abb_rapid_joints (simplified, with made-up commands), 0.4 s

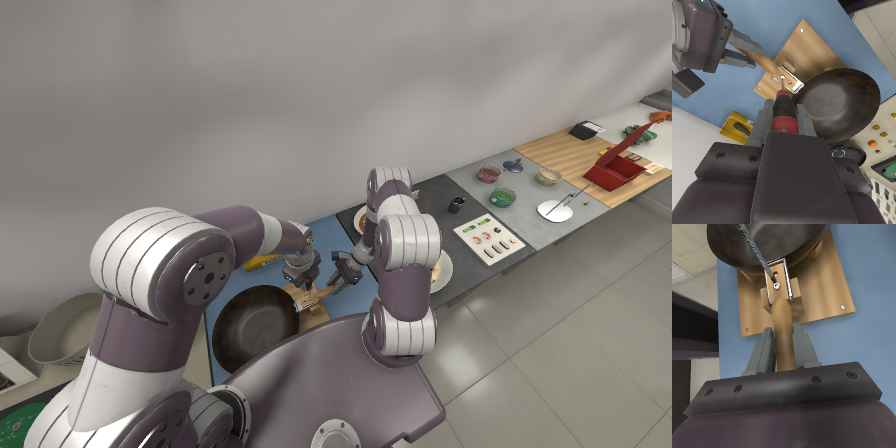R joints 23 39 47 96 60 43 9, 302 -151 112, -11 68 -72, 99 1 -14, 27. L joints -47 11 31 104 0 34 -103, 294 -65 269, 0 0 -100, -49 87 0, 30. Torso joints 883. Base. Camera 11 -33 892, 56 -25 -79, -41 -91 0
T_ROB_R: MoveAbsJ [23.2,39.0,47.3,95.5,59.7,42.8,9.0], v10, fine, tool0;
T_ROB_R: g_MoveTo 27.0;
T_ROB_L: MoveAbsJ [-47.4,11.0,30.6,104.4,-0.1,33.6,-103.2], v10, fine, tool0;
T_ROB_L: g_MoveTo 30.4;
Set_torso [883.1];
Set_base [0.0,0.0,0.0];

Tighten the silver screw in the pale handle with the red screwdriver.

T_ROB_R: MoveAbsJ [23.3,38.8,47.5,95.5,60.0,42.8,8.7], v10, fine, tool0;
T_ROB_R: g_MoveTo 17.2;
T_ROB_L: MoveAbsJ [-47.8,11.6,30.4,103.6,0.2,34.0,-49.0], v20, fine, tool0;
T_ROB_L: g_MoveTo 21.1;
